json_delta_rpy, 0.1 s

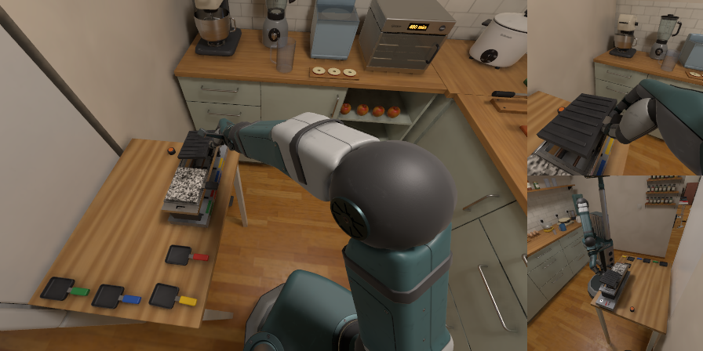R 314 614 181, -25 54 -81, 89 46 3, 6, tips 16 32 124, 15 60 125, 7 45 62. Base. Head 33 56. Camera -1 212 698, 47 30 -83, 54 -84 0

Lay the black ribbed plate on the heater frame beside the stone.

{"arm": {"position": {"x": -0.4, "y": -0.9, "z": -4.9}, "rotation": {"roll": 0.1, "pitch": 0.2, "yaw": 0.3}, "grip": 0.00}}
